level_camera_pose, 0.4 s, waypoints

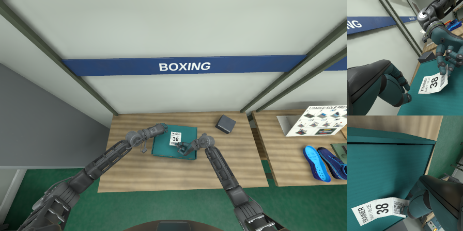R 20 807 140, -87 32 38, -7 68 -73, 0, tips 15 42 124, 16 52 126, 6 45 62, -10 43 55. L -64 770 222, 32 92 21, -79 38 -48, 8, tips 15 -35 125, 21 -58 125, 4 -58 125, -13 -59 121. Base. Head 0 66. Camera 978, 0 91 41, 100 0 0
R505702285413532538493568427000t500500500i500500500m500500500r500500500 L484692306532592521421538452008t500500500i500500500m500500500r500500500 B500500500 E500500

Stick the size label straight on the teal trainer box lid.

Rt503513495i502487495 L506699306531594517419535454008t500501500
